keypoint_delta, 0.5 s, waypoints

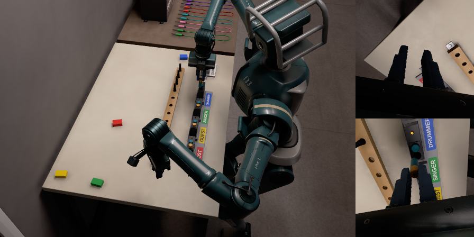R 111 973 1104, 0 100 0, 99 0 -17, 13. L -58 939 599, -1 100 0, -42 -1 91, 23. Base. Camera 1995, 1 75 66, 100 -1 0

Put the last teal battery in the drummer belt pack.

R506505502514499497489499501 L499500500
